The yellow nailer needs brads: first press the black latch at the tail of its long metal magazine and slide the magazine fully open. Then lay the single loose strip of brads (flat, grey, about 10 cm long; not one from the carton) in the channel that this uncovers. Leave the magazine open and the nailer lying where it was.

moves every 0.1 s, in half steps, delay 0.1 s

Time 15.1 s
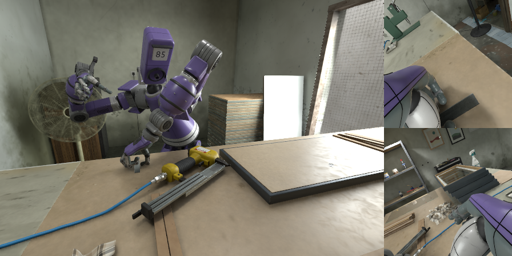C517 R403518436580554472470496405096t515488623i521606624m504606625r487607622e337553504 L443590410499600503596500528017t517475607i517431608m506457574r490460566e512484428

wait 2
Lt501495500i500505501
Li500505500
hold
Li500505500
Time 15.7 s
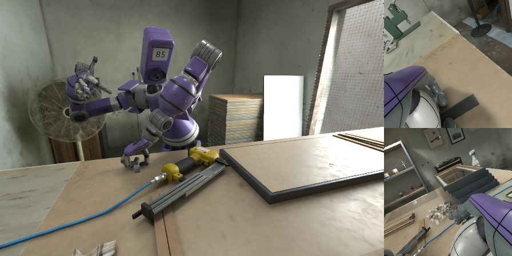C517 R403518436580554472470496405096t515488623i521606624m504606625r487607622e337553504 L443590410499600503596500528011t517472606i517435607m506457574r490460566e512484428

hold
Lt500498500i500505500
Lt500497500i500505500
Lt500497500
L501504501t500500499i500501499
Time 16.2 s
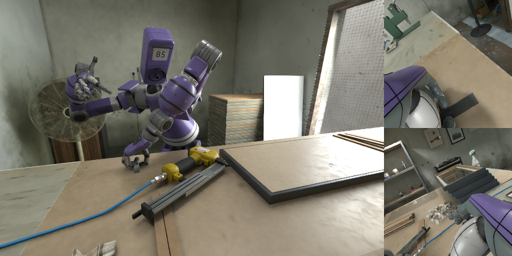C517 R403518436580554472470496405096t515488623i521606624m504606625r487607622e337553504 L443590410499600503596500528007t517470607i518439608m506457574r490460566e512484428

Lt501497498i501503498m500500497r500500497
L501504501i501504498
Lt500496498m500500497r500500497
Li501505498m500500497r500500497
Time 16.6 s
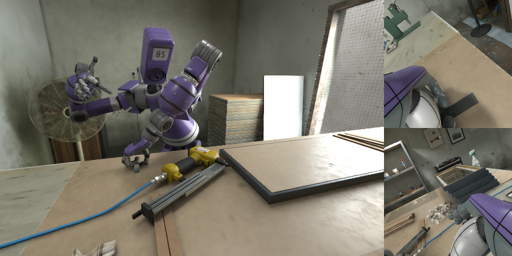C517 R404518436580554472470496405096t515488623i521606624m504606625r487607622e337553504 L443590410499600503596500528007t518469606i518439608m506457571r490460563e512485428

Lm500500497r500500497
Lm500500497r500500497
R500496500 L501498501
R501482501e499478507 L500484500t500497498m500500497r500499497e501484501
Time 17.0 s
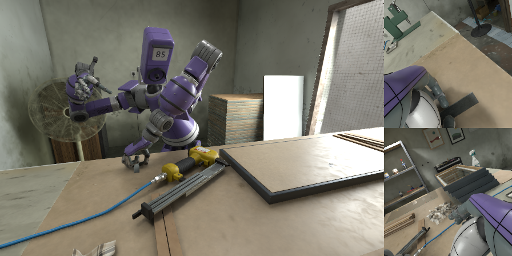C517 R403518436580554472470496405096t515488623i521606624m504606625r487607622e337553504 L443590410499600503596500528007t518469606i518438608m506457568r490460560e512485428

R501464501e498458511 L500464500e502468504
R500450503499500501500e499446510 L500450500499498501500e503456508
R499446501e500444506 L500446500m500499497r500499498e502452513
R500450500e500450506 L500450500500500500500e502454510
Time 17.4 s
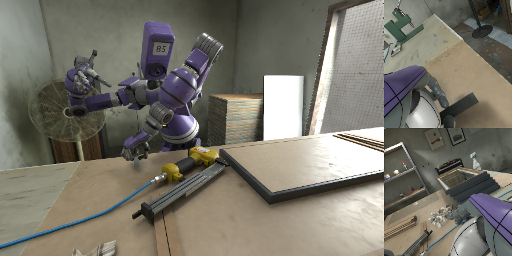C517 R404509436579554472470495405096t515488623i521606624m504606625r487607622e337545506 L443581410498600503596501529006t518469606i519438608m506457565r490459558e513478430

R499458499e502454507 L500456500e500458506
R499466499e501460511 L500464500e497462500
R499482499501500499500e501474514 L500482500e495478493
L500496500
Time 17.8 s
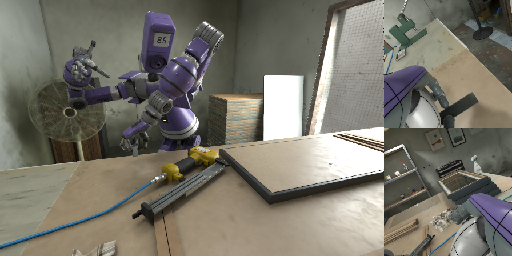C517 R404500436580554472470495405096t515488623i521606624m504606625r487607622e337535507 L443572410499600503596500529007t518469606i519438608m506456563r490458556e513469431

R500502497
hold
hold
hold
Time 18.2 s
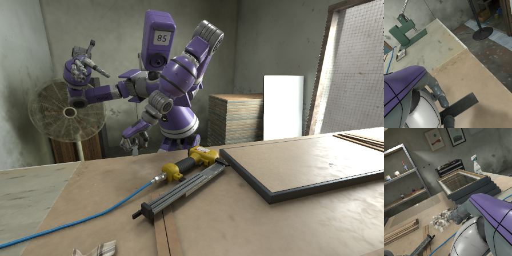C517 R403501436580554472470496405096t515488623i521606624m504606625r487607622e337534508 L443573410499600503596500529007t518469606i519438608m506456563r490458556e513468430

L515484495501506499500
L536470490501512499500
L561468482500522500500
L578476479500530500500
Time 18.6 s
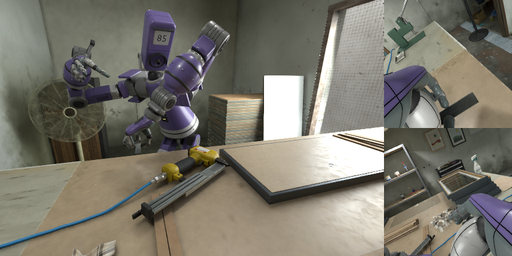C517 R403501436580554472470496405096t515488623i521606624m504606625r487607622e337534508 L449569409499600503597500523007t518469606i519438608m506456563r490458556e519468432

L584484476500534500500
R500500500 L584494476500536500500
L584500476500536497500
L582500477500534497500
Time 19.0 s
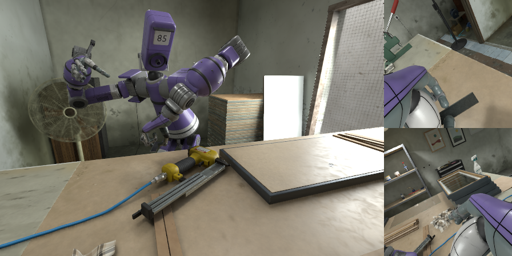C517 R403500436580554472470496405096t515488623i521606624m504606625r487607622e337534508 L466566404499600503600501498007t518469606i519438608m506456563r490458556e540480437

L584500476501534499500e544552510
L582500474501536499500
L584500476500536497500
L581500476499534499500
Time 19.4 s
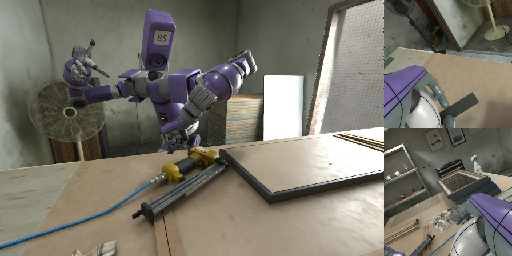C517 R403500436580554472470496405096t515488623i521606624m504606625r487607622e337533508 L484566399500600503596501472007t518469606i519438608m506456563r490458556e549491439

L584500476501536499500
L585500477501536499500
L586506475500536497500
L585512474500534497500
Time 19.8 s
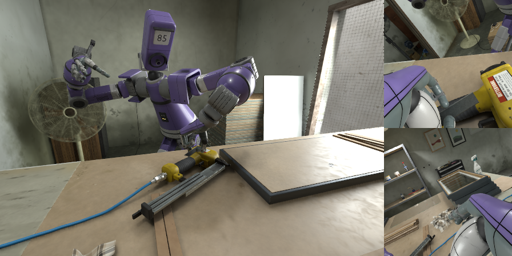C517 R403501436580554472470496405096t515488623i521606624m504606625r487607622e337533508 L502566394500600503586501448007t518469606i519438608m506456563r490458556e552496439

L570516479500526497500
L550516486500518497500
L525510493
hold
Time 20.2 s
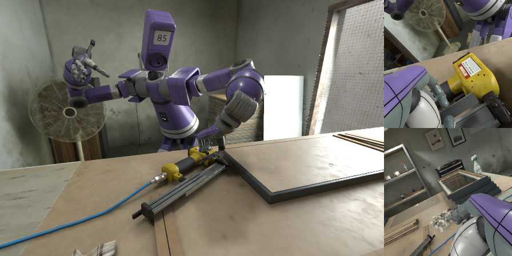C517 R403500436580554472470496405096t515488623i521606624m504606625r487607622e337533508 L515569390502600502576500435007t518469606i519438608m506456563r490458556e550499436

hold
hold
L501512499500502500500
L500524497501502499500
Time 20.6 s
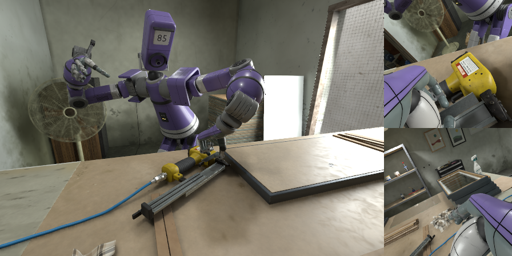C517 R403500436580554472470496405096t515488623i521606624m504606625r487607622e337533508 L516569390502600502575500434007t518469606i519438608m506456563r490458556e550499436

L500532497503502497500
L500534497503502497500
L500532497501502499500
L501528499501502499500
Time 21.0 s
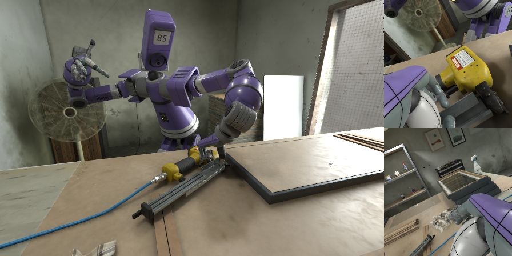C517 R403500436580554472470496405096t515488623i521606624m504606625r487607622e337533508 L516576390504600504574500433007t518469606i519438608m506456563r490458556e547500433

L500522500
L500516500
L500510500
L500508500
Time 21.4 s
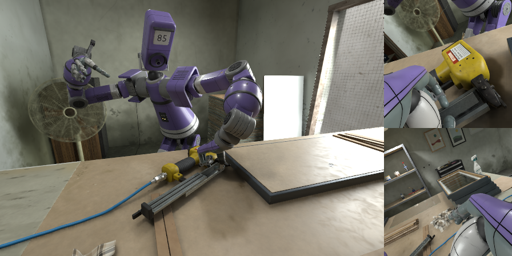C517 R403500436580554472470496405096t515488623i521606624m504606625r487607622e337533508 L516581390505600505574500432007t518469606i519438608m506456563r490458556e546501431

hold
hold
hold
Lt499498499i500505498r500499500
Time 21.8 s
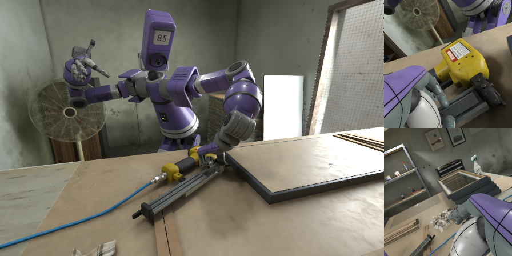C517 R403500436580554472470496405096t515488623i521606624m504606625r487607622e337533508 L516582389505600505574500432007t518469606i519438608m506456563r490458556e545502430

Lt500499500i500502500r500499500
Lt500501500i500499500r500501500
Lt500502500i500498500r500501500
Lt500503500i500497500
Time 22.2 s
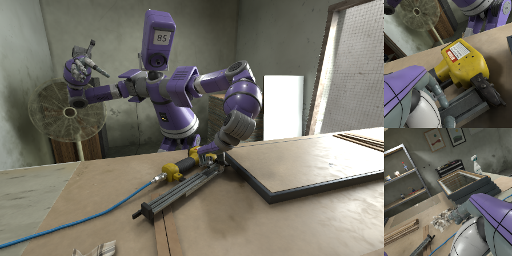C517 R403500436580554472470496405096t515488623i521606624m504606625r487607622e337533508 L516582389505600505574500432007t518470607i518438608m506456563r490458556e545502430

Lt500504500i500495500m500501504r500501503
Lr500501504
Li499497500
hold
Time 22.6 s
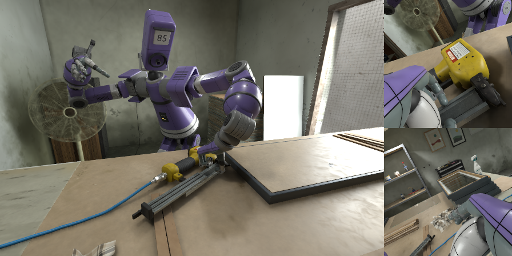C517 R403500436580554472470496405096t515488623i521606624m504606625r487607622e337533508 L516582390505600505574500432014t518474607i518433608m506457567r490459559e545502430

Lm500500501
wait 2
L500488500t499505500i500494500m500500503r500500503
L500474500t497510500i499486499m500500505r500501504
L500456500t496514507i498484507m500500505r500501505
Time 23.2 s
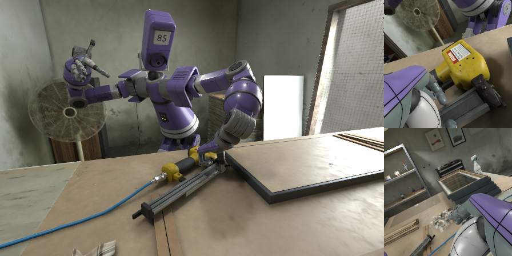C517 R403500436580554472470496405096t515488623i521606624m504606625r487607622e337533508 L516580389505600505574500432018t518476607i517430608m506457569r490459561e546501431

L499438499t498515514i498484516
L490420496t499517516i499485516m500500502
L481410497t500518511i500484510
L474406496t501518503i500489502r500500501
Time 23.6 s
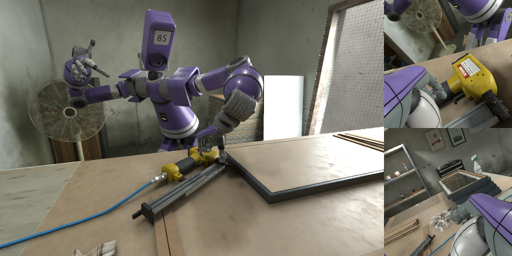C517 R403500436580554472470496405096t515488623i521606624m504606625r487607622e337533508 L515565389505600504574499432049t515496622i515407624m506457574r490460565e547497433

L471410496i500490499
L474426496t500507499e486474501
L481446497e490484502
L490472499e493490499
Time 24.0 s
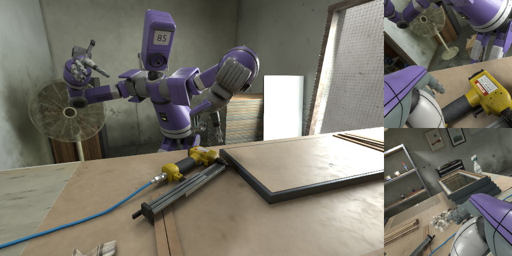C517 R403501436580554472470496405096t515488623i521606624m504606625r487607622e337533508 L509547388505600504574499432070t515511623i515395624m506457574r490460566e544489434

Lt500501500e496496499
hold
hold
hold
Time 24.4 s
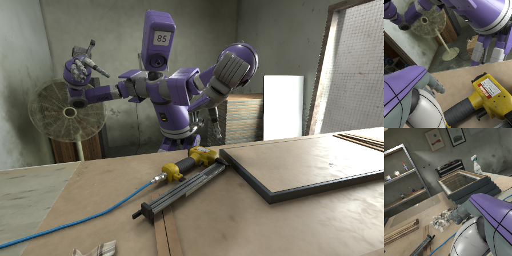C517 R403500436580554472470496405096t515488623i521606624m504606625r487607622e337534508 L508545388505600505574500432072t515513623i515395624m506457574r490460566e543488434

hold
hold
hold
hold
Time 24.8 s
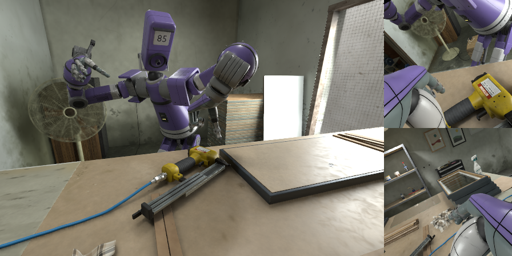C517 R403500436580554472470496405096t515488623i521606624m504606625r487607622e337534508 L508545388505600505574500432072t515513623i515395624m506457574r490460566e543488434

hold
hold
hold
hold
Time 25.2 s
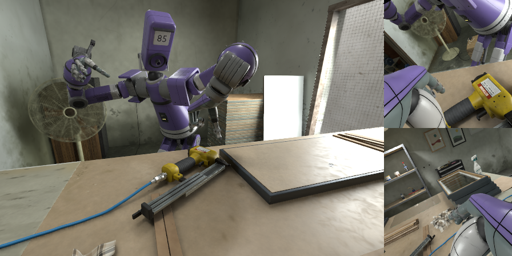C517 R403500436580554472470496405096t515488623i521606624m504606625r487607622e337534508 L508545388505600505574500432072t515513623i515395624m506457574r490460566e543488434

done
